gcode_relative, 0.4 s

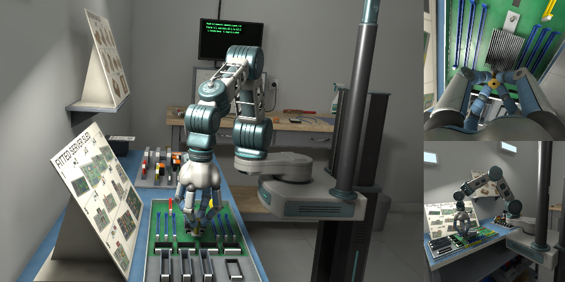R 424 354 67, -1 0 -100, -88 47 1, 20, tips 0 -20 157, 18 0 157, 0 19 157, -20 0 157. Base. Camera 513 1277 486, -12 -97 -22, -99 11 7

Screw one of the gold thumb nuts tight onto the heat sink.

G91 G1 X-0.4 Y0.3 Z0.4 A-0.2 B0.1 C-48.9 S3.9
M100 (thumb) 0.0 4.5 -2.3
M100 (index) -5.9 0.0 -4.5
M100 (middle) 0.0 -7.5 -4.2
M100 (ring) 5.8 0.0 -4.4
